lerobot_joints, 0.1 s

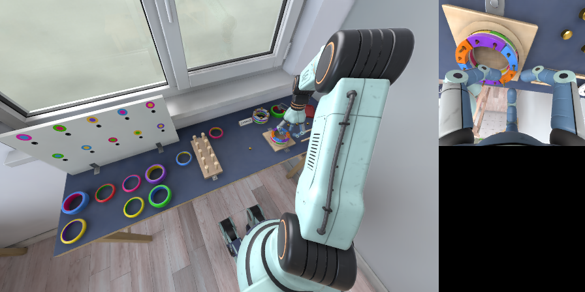R joints 38 33 93 -3 56 72, 341 -337 48, -23 -1 -97, -32 -94 9, 35, tips 0 -27 133, 21 12 133, -21 12 133. Torso joints 183. Base. Camera 43 182 640, 51 -22 -83, -39 -92 0
{"j1.pos": 38.4, "j2.pos": 32.6, "j3.pos": 92.8, "j4.pos": -2.5, "j5.pos": 56.4, "j6.pos": 72.3, "grip.pos": 25, "thumb_x.pos": 0.0, "thumb_y.pos": -27.5, "thumb_z.pos": 133.2, "index_x.pos": 21.0, "index_y.pos": 12.3, "index_z.pos": 132.9, "middle_x.pos": -21.3, "middle_y.pos": 12.4, "middle_z.pos": 132.9, "t1.pos": 183.0, "forward.pos": 0.0, "left.pos": 0.0, "turn_left.pos": 0.0}

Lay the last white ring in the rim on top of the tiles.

{"j1.pos": 38.9, "j2.pos": 30.7, "j3.pos": 92.5, "j4.pos": -2.5, "j5.pos": 58.5, "j6.pos": 71.7, "grip.pos": 63, "thumb_x.pos": 0.0, "thumb_y.pos": -57.4, "thumb_z.pos": 145.7, "index_x.pos": 47.9, "index_y.pos": 27.6, "index_z.pos": 145.6, "middle_x.pos": -47.8, "middle_y.pos": 27.7, "middle_z.pos": 145.6, "t1.pos": 183.1, "forward.pos": 0.0, "left.pos": -0.1, "turn_left.pos": 0.0}
